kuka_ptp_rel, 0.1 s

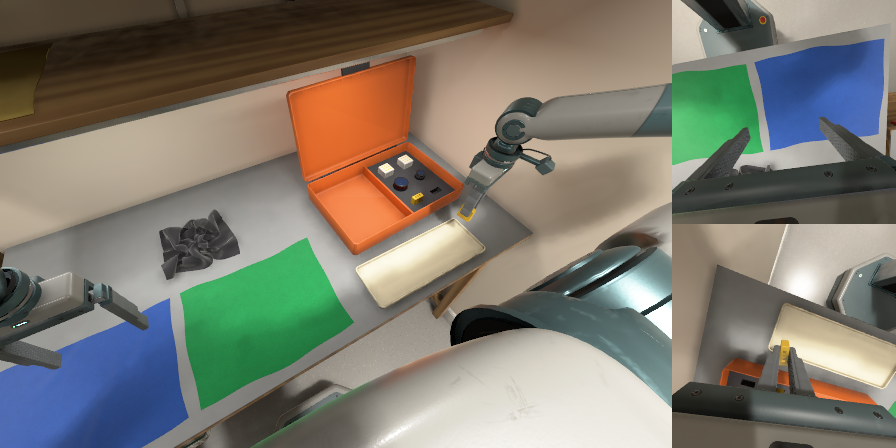R joints 7 99 -32 116 87 -63 10, 384 -577 912, 0 0 -100, -23 97 0, 15. L joints 73 58 -79 134 81 -94 75, 439 268 959, 0 0 -100, 0 100 0, 128. Torso joints 756. Base. Head -28 52. Camera 120 -36 1474, 54 -29 -79, -47 -88 0

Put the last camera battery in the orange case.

R: PTP_REL {A1 0.22, A2 -1.73, A3 1.50, A4 -1.31, A5 -0.33, A6 -2.19, A7 -4.84}
R: GRIP(11.6)
